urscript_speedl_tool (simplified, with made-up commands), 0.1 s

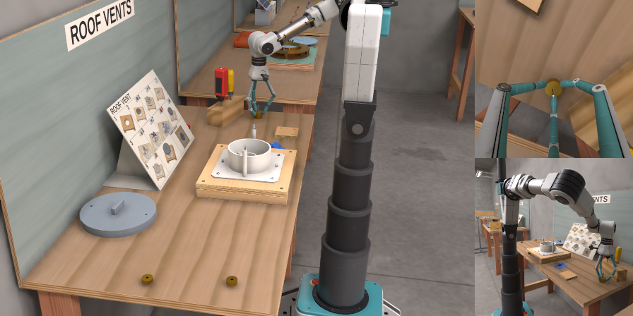R 87 823 2148, 0 100 0, -98 0 21, 31, tips 0 -23 198, 19 11 198, -18 10 198. Base. Camera 850, 0 43 90, 100 0 0

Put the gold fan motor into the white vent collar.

speedl(in_tool([-0.007, 0.001, -0.104, 0.00, 0.00, 0.00]), a=5)
rq_move(232)
set_thumb([0.000, 0.000, 0.000])
set_index([0.000, 0.000, 0.000])
set_middle([0.000, 0.000, 0.000])
set_base([0.000, 0.000, 0.00])
